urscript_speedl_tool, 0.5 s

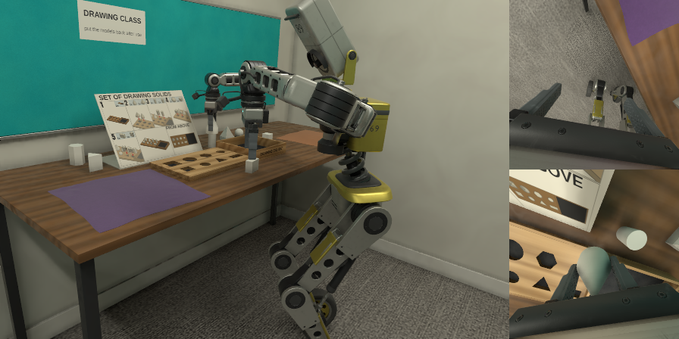R -176 319 1595, 0 100 1, 10 -1 100, 55. L 1 251 967, 0 100 0, -11 0 99, 110. Base. Camera 437, 2 31 95, 100 -5 0

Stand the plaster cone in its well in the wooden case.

speedl(in_tool([0.055, -0.224, 0.018, 0.01, 0.00, -0.45]), a=5) # right
rq_move(151) # right
speedl(in_tool([0.000, 0.000, 0.000, 0.00, 0.00, 0.00]), a=5) # left
rq_move(0) # left
set_base([0.000, 0.000, 0.000])
